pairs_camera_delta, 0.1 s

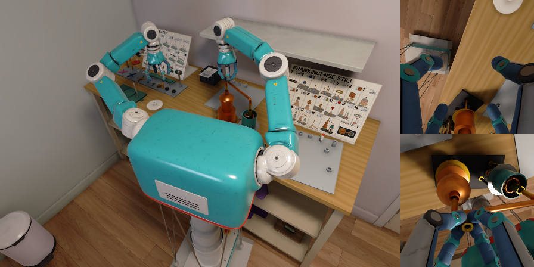R 127 -249 1097, 16 78 60, -12 62 -78, 8, tips 0 -11 122, 10 0 123, 0 10 123, -11 0 123. L -201 -287 1206, 7 71 70, -51 -58 64, 80, tips 0 47 123, 47 0 123, 0 -46 123, -47 0 123. Base. Camera 1798, -8 -71 -70

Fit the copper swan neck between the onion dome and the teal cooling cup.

R: position x=+0 y=+4 z=+2 rotation rx=+0.0 ry=-0.1 rz=-0.7 grip=-8 thumb thumb_x=+0 thumb_y=+9 thumb_z=-5 index index_x=-17 index_y=+0 index_z=-10 middle middle_x=+0 middle_y=-16 middle_z=-9 ring ring_x=+15 ring_y=+0 ring_z=-8 | L: position x=+0 y=+0 z=+0 grip=+1 thumb thumb_x=+0 thumb_y=+0 thumb_z=+0 index index_x=+0 index_y=+0 index_z=+0 middle middle_x=+0 middle_y=+0 middle_z=+0 ring ring_x=+0 ring_y=+0 ring_z=+0 | base forward=+0 left=+0 turn_left=+0.0
